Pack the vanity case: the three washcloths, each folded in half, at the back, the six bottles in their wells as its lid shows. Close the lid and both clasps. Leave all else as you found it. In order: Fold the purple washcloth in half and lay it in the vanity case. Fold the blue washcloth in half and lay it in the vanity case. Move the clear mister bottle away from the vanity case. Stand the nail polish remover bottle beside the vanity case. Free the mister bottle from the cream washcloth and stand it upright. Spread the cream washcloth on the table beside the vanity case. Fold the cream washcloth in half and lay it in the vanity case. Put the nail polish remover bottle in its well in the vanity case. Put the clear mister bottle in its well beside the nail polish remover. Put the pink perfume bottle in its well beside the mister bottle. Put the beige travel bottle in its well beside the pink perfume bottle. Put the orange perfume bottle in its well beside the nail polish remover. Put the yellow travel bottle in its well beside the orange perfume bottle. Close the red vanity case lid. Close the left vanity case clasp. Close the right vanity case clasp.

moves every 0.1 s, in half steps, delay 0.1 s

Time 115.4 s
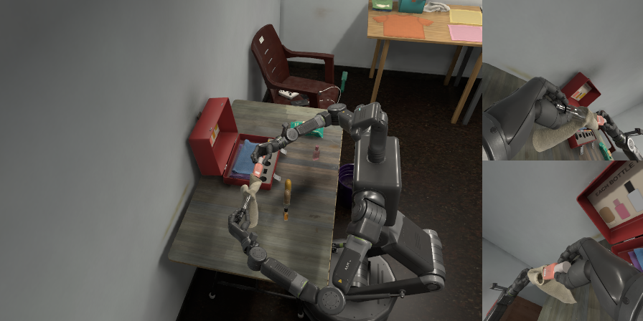C545 R510821575477509403403500523017t515531625i521562625m504563624r488558622l472560609e612819655 L489825504523503597597500477016t516470625i522441625m503438625r487445621l472443609e568829410

hold
hold
hold
hold
hold
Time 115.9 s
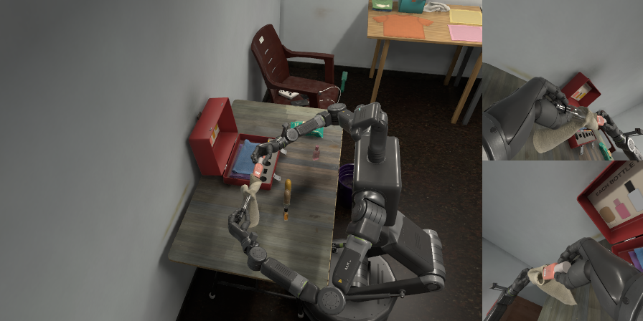C545 R510821575477509403403500523017t515531625i521562625m504563624r488558622l472560609e612819655 L489825504523503597597500477016t516470625i522441625m503438625r487445621l472443609e568829410

hold
Lt499483495
hold
Rt500522492i500490497
Rt500524491i500488497m501491497 Lt501477492i499510497m501510497
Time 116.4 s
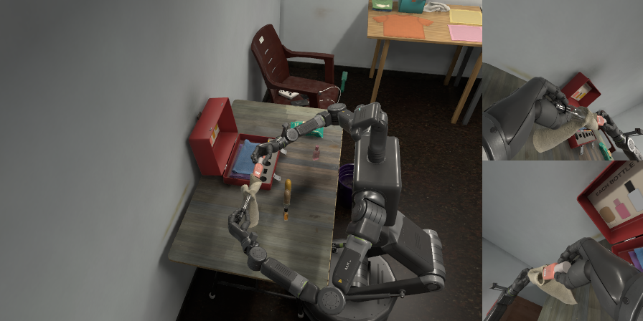C545 R510821575477509403403500523017t515531625i521562625m504563624r488558622l472560609e612819655 L489825504523503597597500477016t515471625i522441625m503438625r487445621l472443609e568829410

Rt501525490i499488496 Lt503466485i498516494m501513495
Rt502524491i499487496m500489496 L502496499t503465484i498516493m501514494e500510506
R503498501i499487495 L501496497t503465484i499518492m501516493r500501500l500502500e502512506
R503498503 L501498496t502471488i500516494m502516494e502510506
R504498505 L500496494t501476491i500512495m502514494e501504502
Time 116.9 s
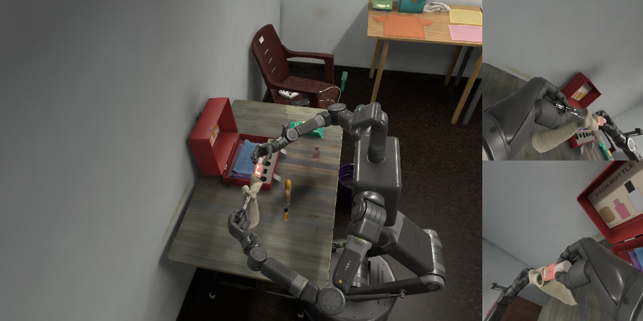C545 R510821575477509403403500523017t514532624i521562625m504564625r488558622l472560609e612819655 L489824503523503597597500477014t516468624i521442625m503437625r487446621l472444609e568831410

L501496491e502500499
R503498503 L501498491i498512496m501514494e503498497
R502496506 L499496492e502498499
R504498505 L499496492
R503498503 L501496491500502500500
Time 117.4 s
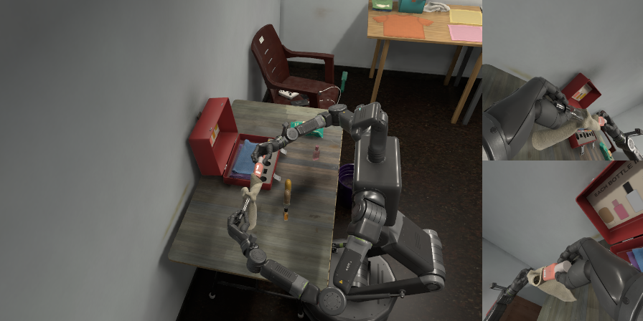C545 R510821576477509403403500523017t514532624i521562625m504564625r488558622l472560609e613820655 L488824501523503597597500477015t515469624i521441626m504437625r487446621l472445609e569831410

R503500503 L501498491
R504498505 L499496492
R504498505 L499496492
R504498505 L501496491
L501498491
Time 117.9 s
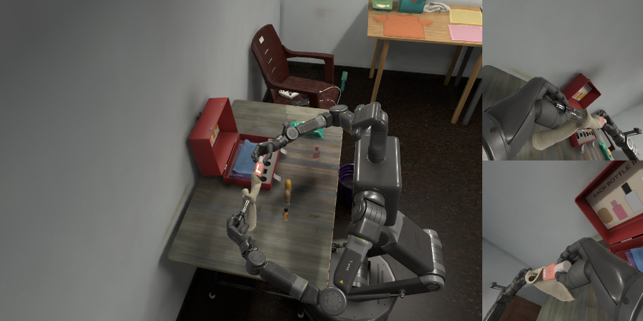C545 R511822577477509403403500523017t514532624i521562625m504564625r488558622l472560609e615821654 L488824499524503597597500476015t515469624i521442626m504437625r487446621l472445609e569830410

R501498504 L499496490
R502498506 L499496490
R504498505 L501496491
R504498505 L501498491
R504498505t504524492m501488495 L499496492
